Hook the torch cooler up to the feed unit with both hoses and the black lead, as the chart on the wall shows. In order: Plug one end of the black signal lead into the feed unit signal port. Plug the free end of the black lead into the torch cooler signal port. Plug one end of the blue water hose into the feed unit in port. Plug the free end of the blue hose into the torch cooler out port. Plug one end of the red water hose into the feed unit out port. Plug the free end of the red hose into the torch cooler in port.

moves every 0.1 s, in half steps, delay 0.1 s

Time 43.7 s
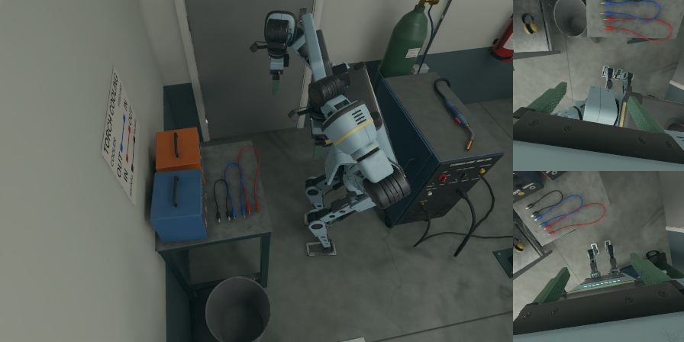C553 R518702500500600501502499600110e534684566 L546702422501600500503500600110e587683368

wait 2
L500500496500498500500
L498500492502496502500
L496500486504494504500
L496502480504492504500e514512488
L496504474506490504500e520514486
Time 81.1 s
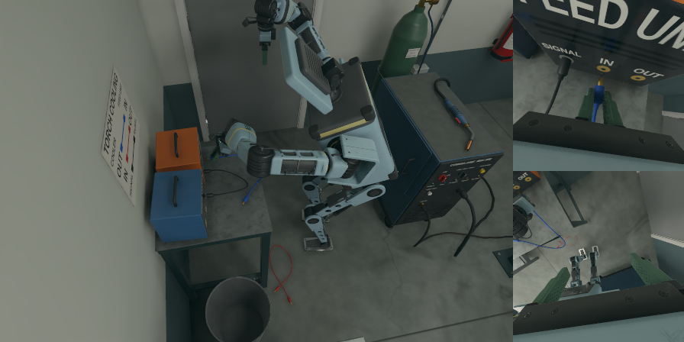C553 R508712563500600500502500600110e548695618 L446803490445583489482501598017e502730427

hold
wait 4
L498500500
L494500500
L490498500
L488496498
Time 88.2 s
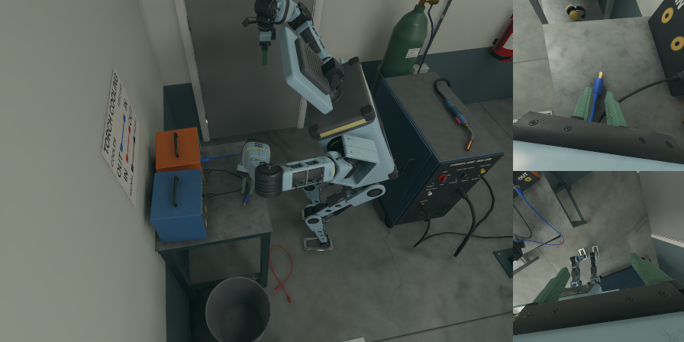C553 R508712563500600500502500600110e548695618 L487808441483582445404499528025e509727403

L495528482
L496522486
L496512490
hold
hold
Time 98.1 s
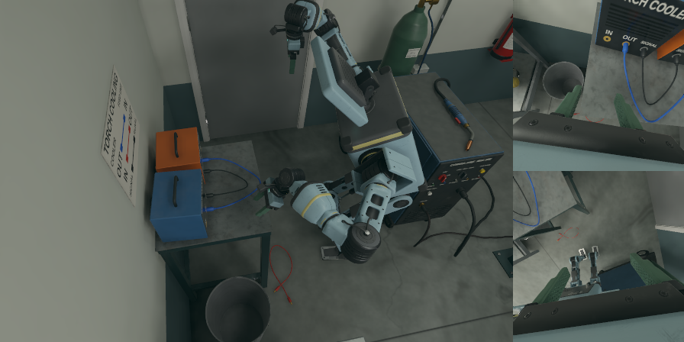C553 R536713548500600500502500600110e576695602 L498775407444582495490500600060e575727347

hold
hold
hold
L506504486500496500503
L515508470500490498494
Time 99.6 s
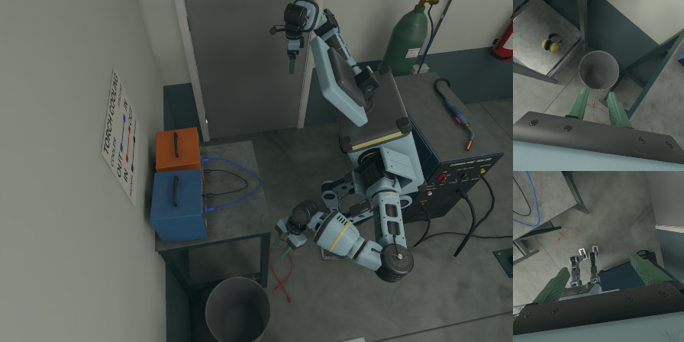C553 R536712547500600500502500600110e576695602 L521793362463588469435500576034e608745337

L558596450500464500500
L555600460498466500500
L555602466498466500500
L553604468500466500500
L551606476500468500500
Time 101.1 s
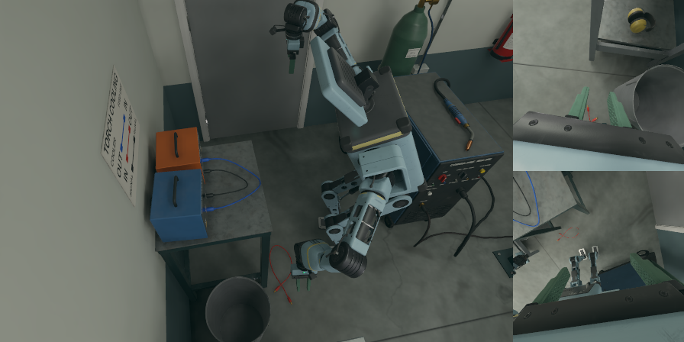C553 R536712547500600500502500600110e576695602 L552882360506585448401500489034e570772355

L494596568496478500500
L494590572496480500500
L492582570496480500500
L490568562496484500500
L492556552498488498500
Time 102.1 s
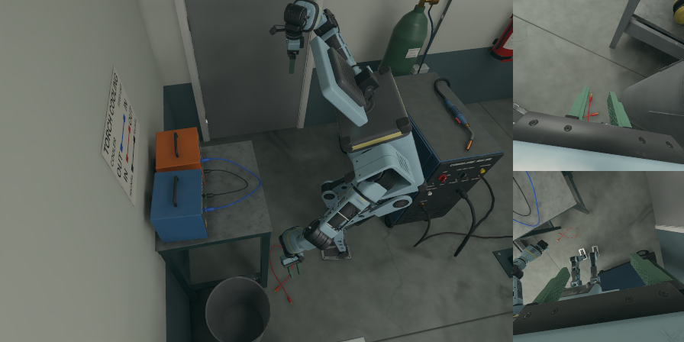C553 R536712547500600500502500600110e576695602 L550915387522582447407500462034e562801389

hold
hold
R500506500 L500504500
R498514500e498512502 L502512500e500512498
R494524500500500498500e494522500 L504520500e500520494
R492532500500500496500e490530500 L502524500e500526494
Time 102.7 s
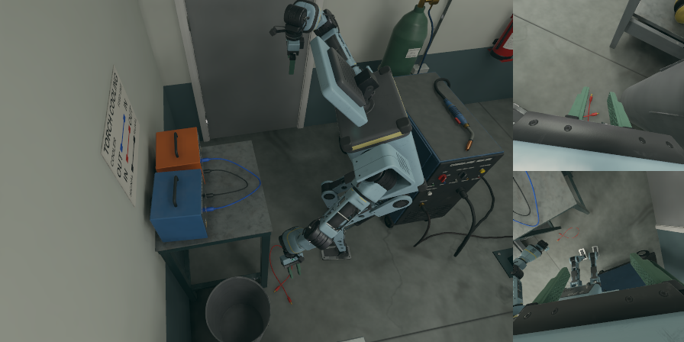C553 R536715547501600500502500600110e575697602 L550917387522582447407500463034e562804388

R492540500500500496500e488536500 L498530500e500532496
R490550500500500496500e488544502 L500538500e500540496
R488556500498500494500e486548502 L502544498e500544498
R488560500498500494500e484550503 L500548500500500500500e502548506
R488560502500500494500e484550503 L498550500e504548508
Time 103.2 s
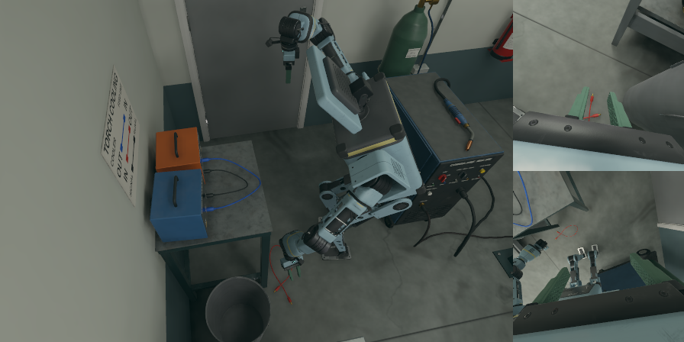C553 R533728547505600499502501600110e572710603 L551927386522582447407500462034e562815389

R488554502e486546502 L500544500e500544502
R490548500500500496500e488542500 L502538500e498540496
R490546500500500496500e488542500 L500538500e498538496
R490548500500500496500e488544500 L500540500e498540498
R488552500500500496500e486546502 L498542500e498542500
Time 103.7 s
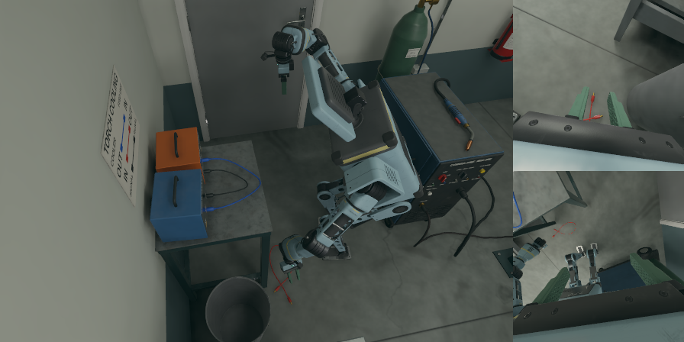C553 R530743547510600500502500600110e568722603 L551939387522582447407500462034e562827389

R490550500500500496500e486544500 L498540500e498540498
R490548502500500496500e488544500 L500536500e496538494
R490546502500500496500e486544500 L500536500e496538492
R486552500500500496500e484548501 L500542500e496542496
R486556500500500496500e484548499 L500542500500500498500e496542496
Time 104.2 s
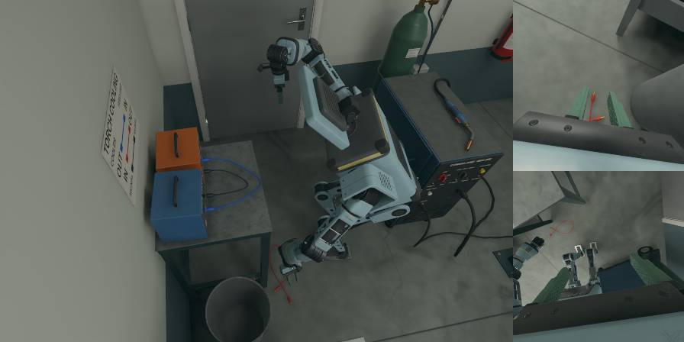C553 R527756547513599500502500600110e564734603 L551950387522582447407500462034e561838388

R488554500500500496500e484548501 L500540500e494542492
R486556502498500496500e484552501 L500542500e494544492
R484562501498500494500e480556501 L500546500e496546494
R484562501500500494500e480554499 L500544500e494544492
R484562499500500494500e480554499 L500542500e494544490
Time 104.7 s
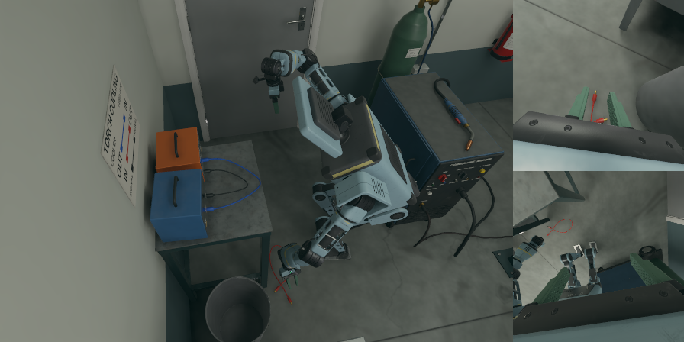C553 R523773547518598499502501600110e559749603 L551962387523582447407501462034e560850386

R486560500500500496500e480554499 L500540500e494544490
R486558500500500496500e482552499 L500540500e494542488
R486558502500500496500e480554499 L500542500e492544490
R484562499500500494500e478556499 L500544500e492546490
R484564501500500494500e478558499 L500542500e494546490
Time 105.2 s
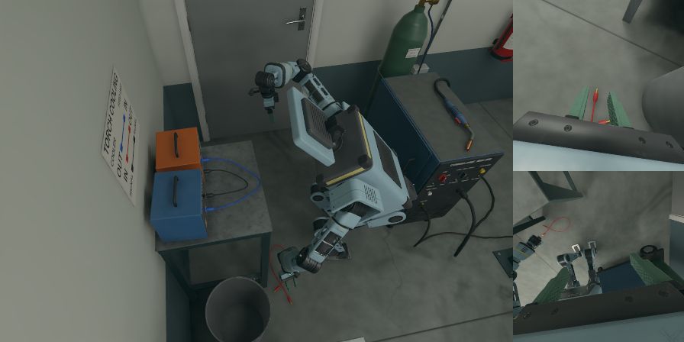C553 R519789547522597499502500600110e553764603 L551974387523582447407501462034e558862383

R484562501500500496500e480556501 L500542500e494544490
R486560502500500496500e482554501 L498540500e494544490
R486556500500500496500e482552499 L498538500e494542488
R486556500500500496500e482552499 L498540500e494542490
R486554500498500496500e482550499 L498540500e496544492
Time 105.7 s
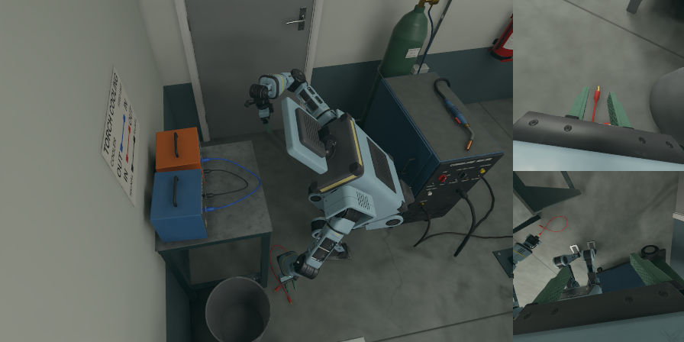C553 R515806548527596499502500600110e548779603 L550985387523582447407501462034e557875380

R488552500498500496500e484548499 L498538500e496542492
R488548502500500496500e484546499 L500538500500500502500e496540492
R490544502e486542500 L498538500e496540494
R490542500500500498500e488540500 L498538500e498540496
R492536500e490536500 L498536500e500538496
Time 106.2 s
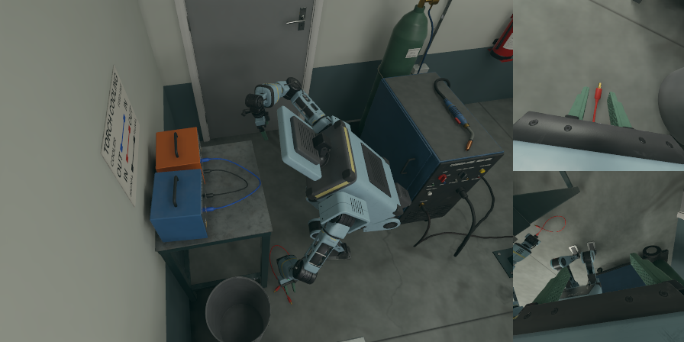C553 R511819548530595499502500600110e544792603 L550996387522582447407500462034e556886378

R494528500e492532500 L500530500e500534494
R496518500e494524498 L500524500e502526494
R498512500 L500518500e504518498
R498506500 L500510498e504510502
R500504500 Le504506502
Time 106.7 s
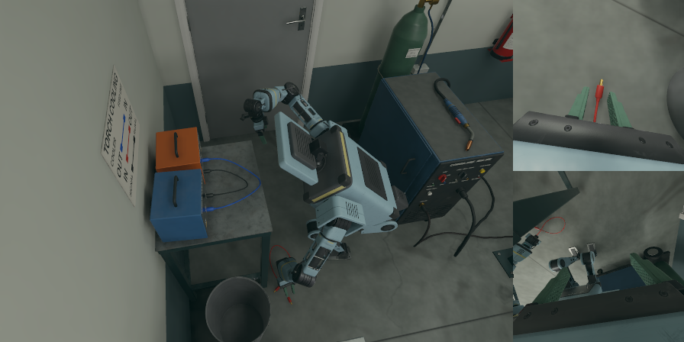C553 R510825548530595499502500600110e543797603 L550999387522582447407500462034e556892378

R500502500 L500502500
hold
hold
L496516500496500500503
L492532500492500498496
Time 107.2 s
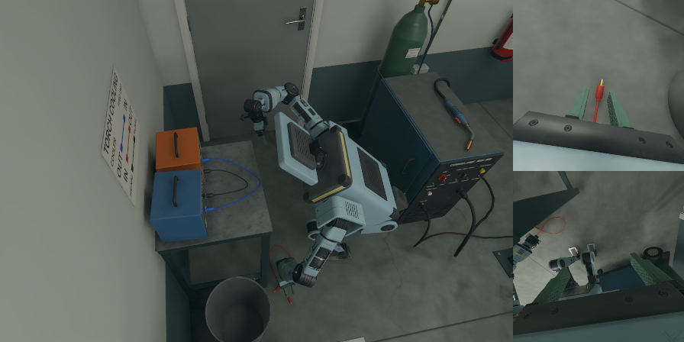C553 R510825548530595499502500600110e543797603 L549999386522581446407500462037e557893379

L492542500490498496500
L494542498490498496500
L498536492
L502528486
L507522484
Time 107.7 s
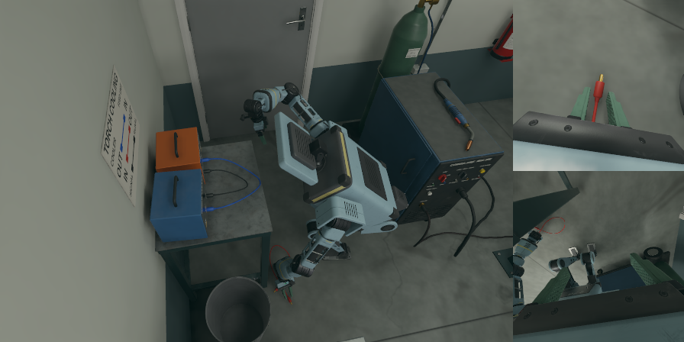C553 R510825548530595499502500600110e543797603 L548999384525577441408500461030e557901394

L506518488
L502510490
L500504498
hold
L500500500500500500470
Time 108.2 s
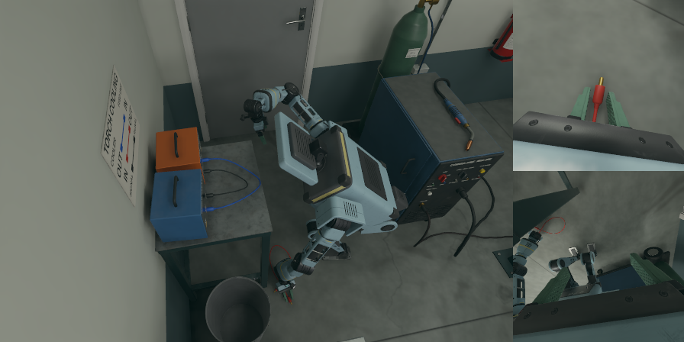C553 R510825548530595499502500600110e543797603 L549999383524577441408500461030e558903396

hold
hold
hold
hold
hold
L500484500
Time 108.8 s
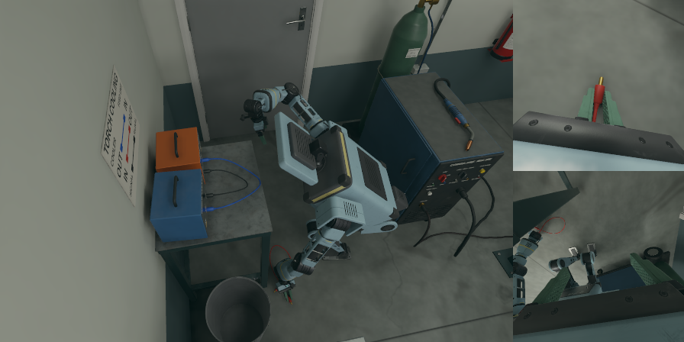C553 R510825548530595499502500600110e543797603 L549999383524577441408500461017e558902396

L500464500
L500444496500502500500
L504428488502504500500
L511416470504508500500
L517410457506512500500
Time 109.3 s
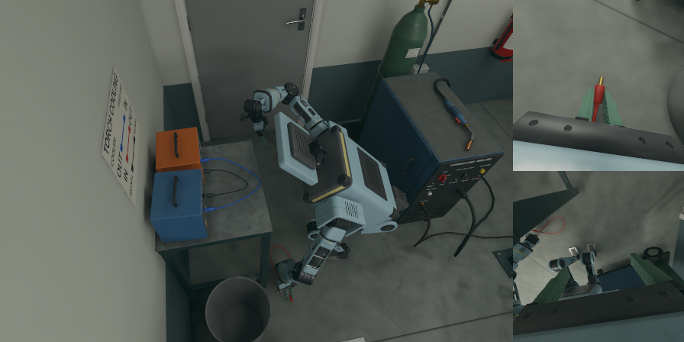C553 R510826548530595499502500600110e543797603 L550999380522578442406500465017e557891375

L517418455506514502500
L515432460504512502500
L511450470504510500500
L507464478502508500500
L504480488
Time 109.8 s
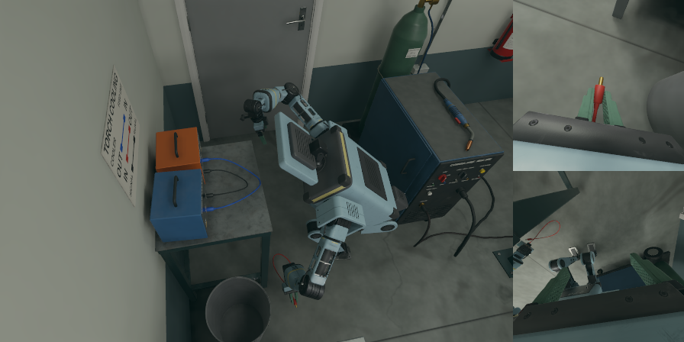C553 R510825548530595499502500600110e543797603 L554983370514581443403500475017e562876358

hold
hold
hold
hold
hold
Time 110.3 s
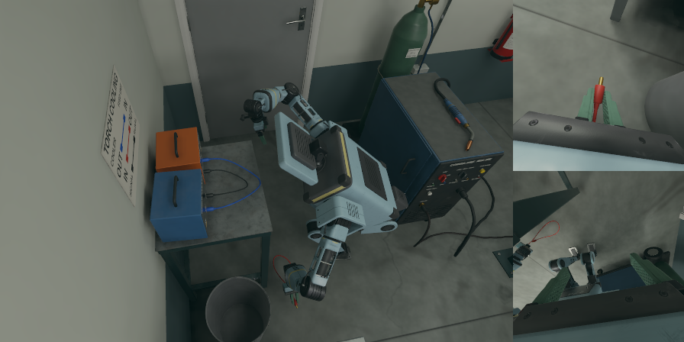C553 R510826548530595499502500600110e543797603 L554982370514581443403499475017e562875357

hold
R500496500 L500496500
R502492500e502492500 L500490500e506490498
R504486500e504484500 L498482500e510484496
R504478500e506478500 L500474500e512480496
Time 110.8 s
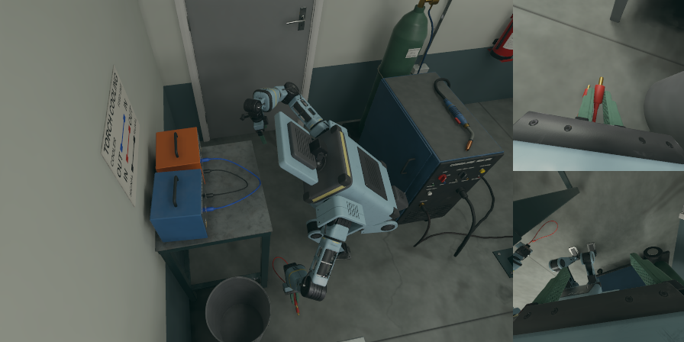C553 R510824548530595499502500600110e543795603 L554980370514581443403499475017e563874357

R506470500e506472498 L502468500e514474496
R510462498500500502500e510464500 L500460498e516466497
R512452498e514456498 L498454498e516460497
R506442500500500502500e512448494 L500448500e516456495
R494442500500500500500e508444486 L498448500e514454494
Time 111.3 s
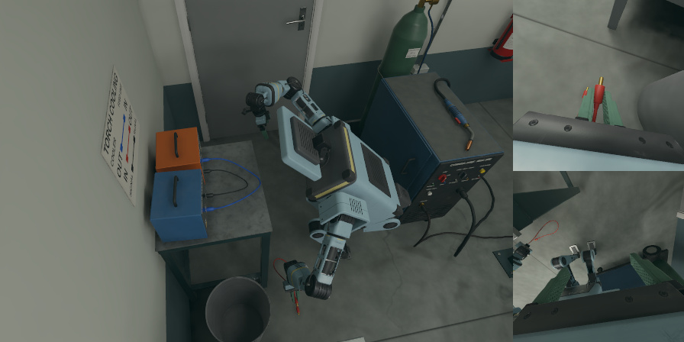C553 R513812548529596499502500600110e546784602 L553968370514581443403499475017e567864355

R488450500e505446484 L498454500e512458498
R492458500500500498500e504452488 L500460500e510460502
R496460502e506454492 L500460500e510460504
R498458502e508454494 L498458500e510458504
R500456500e508454494 L498456500e510456502
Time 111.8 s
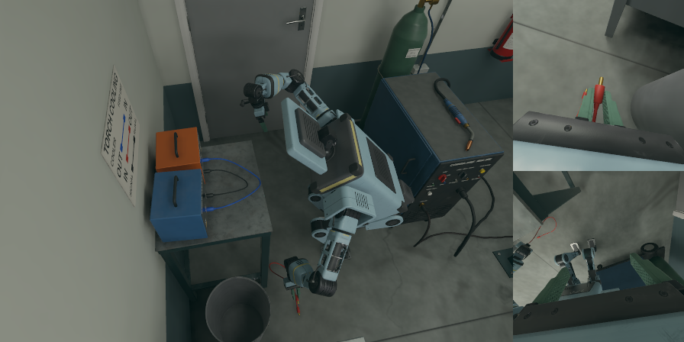C553 R511799548530595499502501600110e548771599 L553956370514581443403499475017e570853356

R500460500e508456494 L500460502502500502500e510458504
R500460500e508456494 L500460500e510458504
R500460500e508456494 L500460500500500500500e510460506
R500458500e508456494 L500458500e508460506
R500460500e506458494 L500458500e508460506
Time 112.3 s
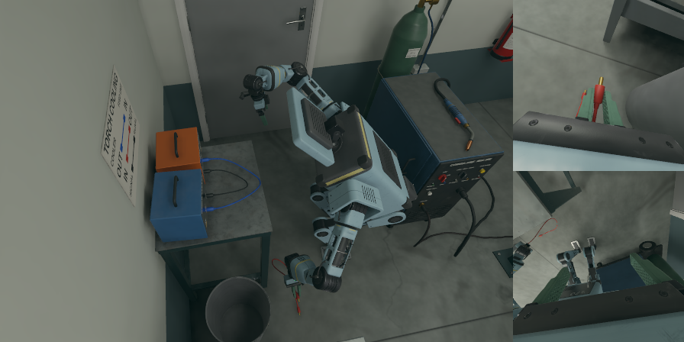C553 R511787548530595499502501600110e550758598 L553944370513582444403499475017e573841357

R500458500e506456494 L498456500e508458504
R500458500e506456494 L500460500e508460504
R500462500e506458494 L502462500e508462504
R500464500e506460496 L500462500e506462504
R500462500e506460496 L498462500e506462504
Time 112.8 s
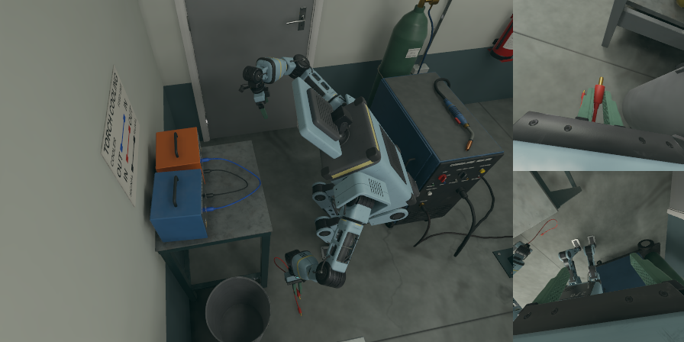C553 R511776548530595499502501600110e551746596 L553933370513581444403499475017e575830358

R498462500e506460494 L500464500e506464504
R498464500e506460494 L502464500e506464504
R500462500e504460494 L500460500e506462502
R500462500e504460494 L500460500e506462502
R500464500e506460496 L500464500e506464504
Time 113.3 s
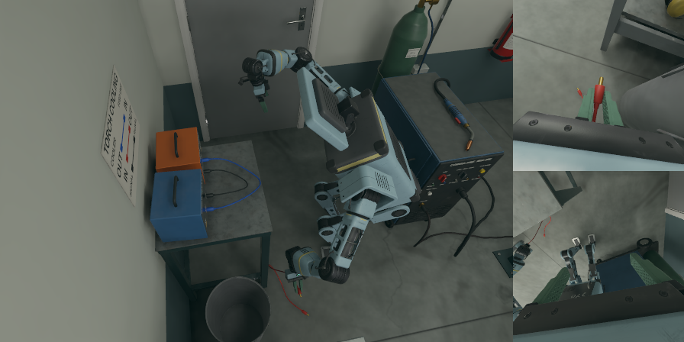C553 R511766548530595499502501600110e553735594 L553923370513581444403499475017e577820359

R500462502e506458496 L500462500e506464504
R498458502e504456494 L500456502e506460500
R498458500e504456492 L500458500e504460500
R500462500e504458494 L500462500e504464502
R500462500e504460494 L502462500e506464502
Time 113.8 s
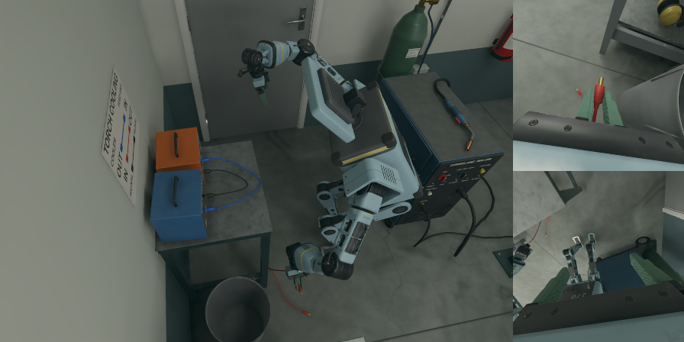C553 R510755548530595499502501600110e554723593 L553912370513582444403499476017e578809360

R500460500e504458494 L502458500e506462500
R500460500e504458494 L500460500e504462500
R500462500e504460494 L500462500e504464502
R498462500e502460494 L500462500500500498500e506464502
R500464500e502460494 L500462500e506464502
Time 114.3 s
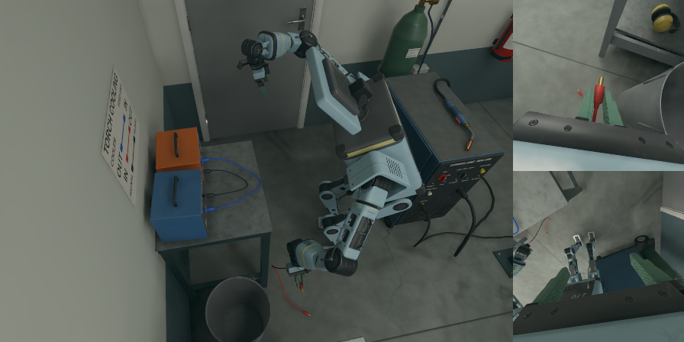C553 R510744548530595499502501600110e555712591 L553901370514581444403499476017e579799360

R500468500e504462496 L502468500e504466504
R500476500e502466496 L502474500e504472506
R498484500e500476496 L502482500e506480504
R500492500 L502490500e504490500
R500496500500500498500 L502496500e504498498
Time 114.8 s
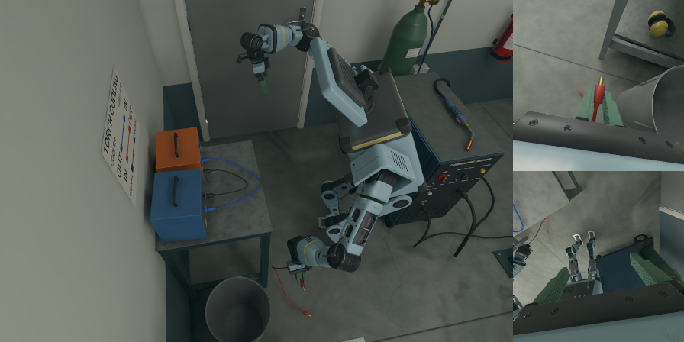C553 R510738548530595499502501600110e556705591 L554895370514581444403500475017e581793361

hold
hold
L498482492502504500500
L497466482502508500500
L497450470504514500500
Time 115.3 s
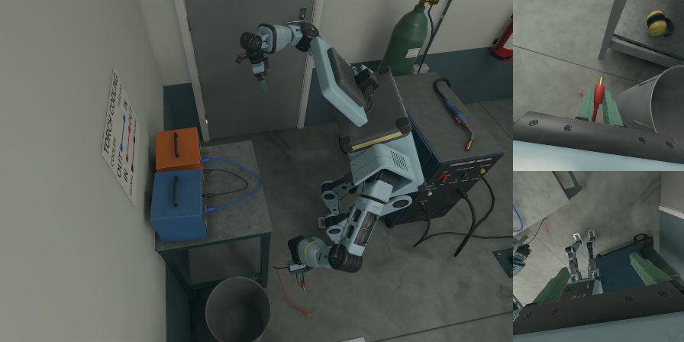C553 R510738548531595499502501600110e555705590 L553891368512582444402500479017e582790358

L497436464506518498500
L495418454506524498500
L494404448506528500500
L490394448508530500500
L483388453508532500500
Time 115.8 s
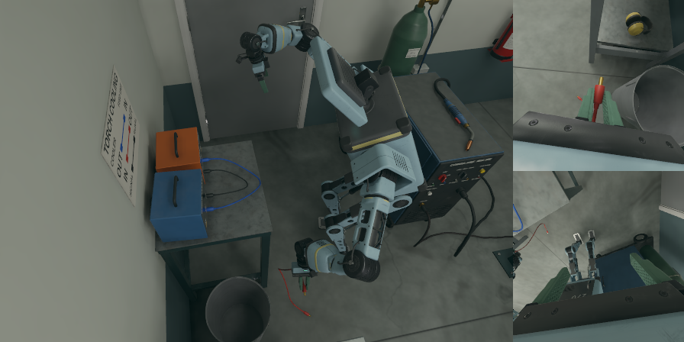C553 R510738548531595499502501600110e556705590 L552868355499585448400500503017e592768343

L479384463504534500500
L473382473500536500500
L464380485498536500500
L458380495496538502500
L456380501496538502500
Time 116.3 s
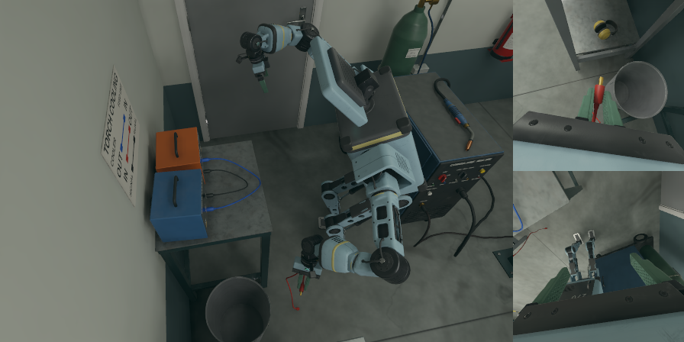C553 R510738548531595499502501600110e556705590 L543835349480585452407499537017e606745337

R500500500 L454380505496538502500
L454382509496538502500
L454382511496538502500e534470503
L454380511496538502500e534478503
L456380513494536504500e526484503
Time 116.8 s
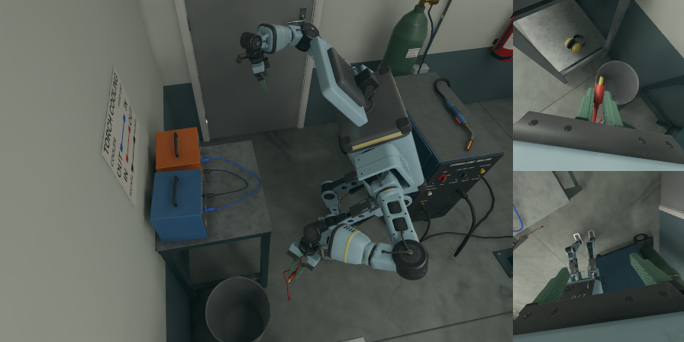C553 R510738548531595499502501600110e556705590 L530802351462583459426500568017e616735337

L458380515492532512500
L456376515489526520500
L457376517489524524500
L459376517489522526500
L459376519487522526500e500508498
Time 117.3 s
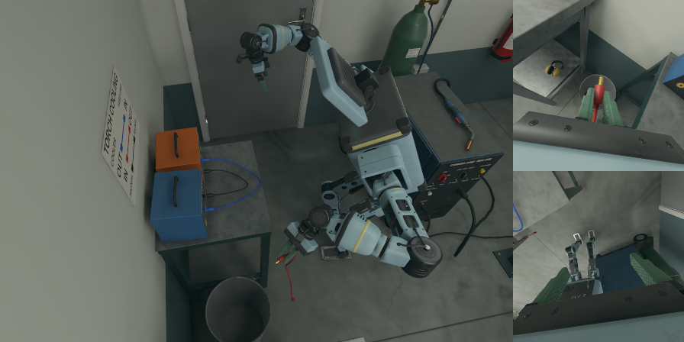C553 R510738548531595499502501600110e556705590 L518768356438570464447496584017e620732338

L459374521487524526500
L461374521489524526500
L463374523489522526500
L465374523487522526500
L465374521487522526500
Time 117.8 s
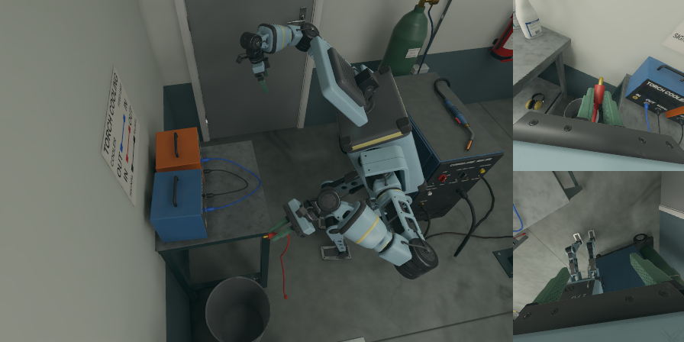C553 R510738548531595499502500600110e556705590 L508734362417548473467496594017e614735337

L467374521487524526500
L471372521489522526500
L475370521493518526500
Re500500500 L477370521495512528500e414508513
L479372519497510530500e415496519
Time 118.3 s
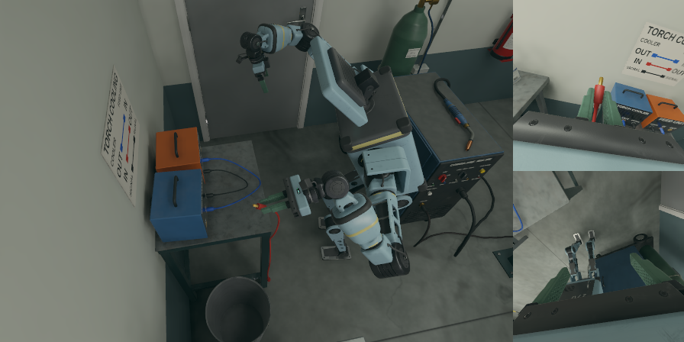C553 R510738548531595499502500600110e556705590 L500698367404525486486499599017e594739339

L481368519499510530500e415490527
Re500500500 L483370517499508530500e419480529
L485370518499508530500
L487370520499508530500
L491368518499510530500
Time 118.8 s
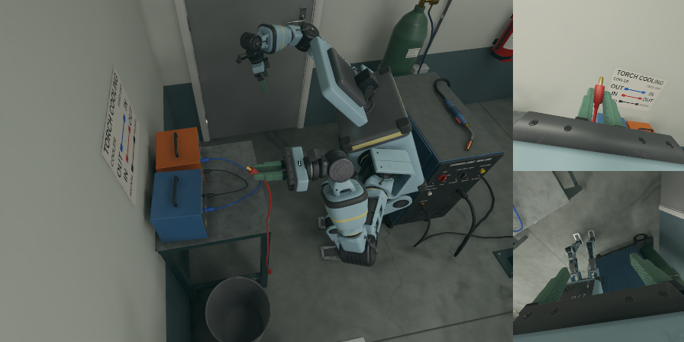C553 R510738548531595499502500600110e556705590 L495662373400497495495497600017e572732348

L491368518499510530500
L491368518499508530500
L491370518499508530500
L491374516499508530500
L492386514499508528500
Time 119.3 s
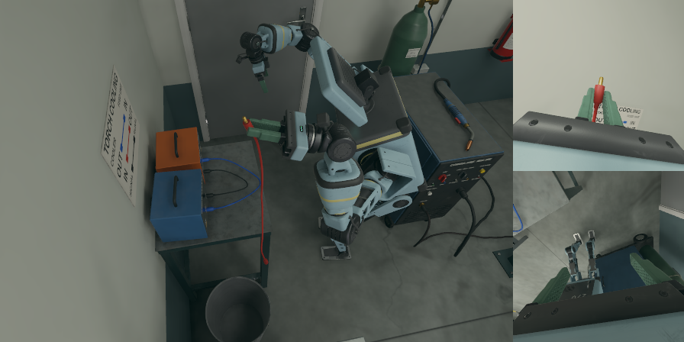C553 R510738548531595499502500600110e556705590 L493626378405471504505498600017e560716361

L494402512499508524500
L496422510501506520500
L496440508501504516500
L498458504500502510500
L498474502500500506500
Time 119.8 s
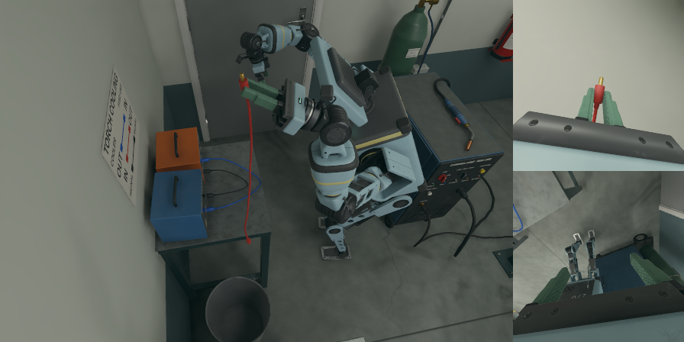C553 R510738548531595499502500600110e556705590 L492605380411455509510500599017e557705370

L500488500
L500496500
hold
hold
hold
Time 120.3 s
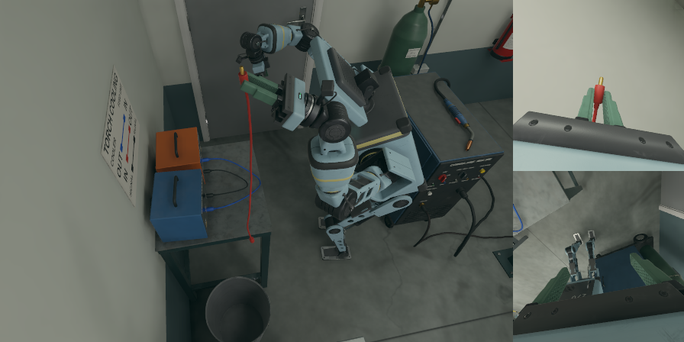C553 R510738548531595499502501600110e556705590 L492604381412454509510500600017e557704371

hold
hold
hold
hold
hold
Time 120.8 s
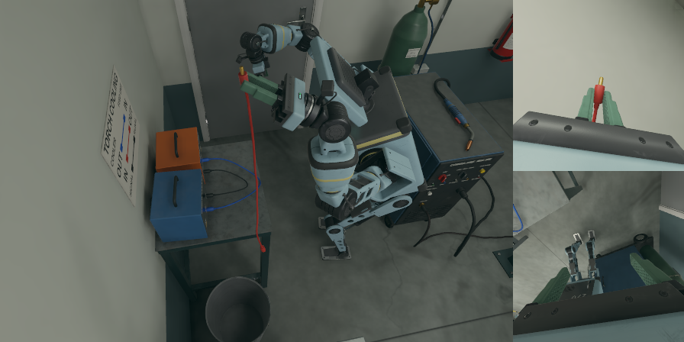C553 R510738548531595499502501600110e556705590 L492604381411454509510500599017e557704371

hold
hold
hold
hold
hold
